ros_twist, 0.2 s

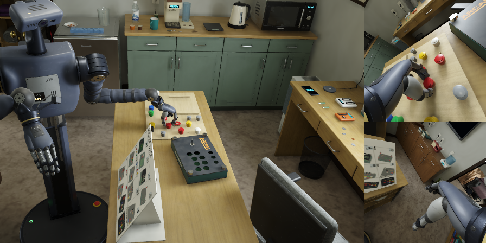R 500 -34 352, 0 0 -100, 97 26 0, 96, tips 15 -12 123, 21 106 124, 4 106 125, -13 107 122, -28 104 102. L -2 628 39, 0 0 -100, -3 -100 0, 31, tips 15 -20 125, 24 -67 126, 6 -66 126, -10 -40 66, -22 -39 60. Base. Camera 1470 -32 1130, -74 38 -55, 41 91 7

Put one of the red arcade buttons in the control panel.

right_twist: {linear: {x: 0.000, y: 0.000, z: 0.000}, angular: {x: 0.00, y: 0.00, z: 0.00}}
right_gripper: {position: 0.096}
right_thumb: {thumb_x: 0.000, thumb_y: 0.000, thumb_z: 0.000}
right_index: {index_x: 0.000, index_y: 0.000, index_z: 0.000}
right_middle: {middle_x: 0.000, middle_y: 0.000, middle_z: 0.000}
right_ring: {ring_x: 0.000, ring_y: 0.000, ring_z: 0.000}
right_little: {little_x: 0.000, little_y: 0.000, little_z: 0.000}
left_twist: {linear: {x: 0.000, y: 0.000, z: 0.000}, angular: {x: 0.00, y: 0.00, z: 0.00}}
left_gripper: {position: 0.014}
left_thumb: {thumb_x: 0.005, thumb_y: -0.064, thumb_z: -0.009}
left_index: {index_x: -0.004, index_y: 0.039, index_z: -0.009}
left_middle: {middle_x: 0.000, middle_y: -0.001, middle_z: -0.008}
left_ring: {ring_x: 0.000, ring_y: 0.000, ring_z: -0.007}
left_little: {little_x: 0.002, little_y: -0.004, little_z: -0.006}
cmd_vel: {linear: {x: 0.000, y: 0.000}, angular: {z: 0.00}}
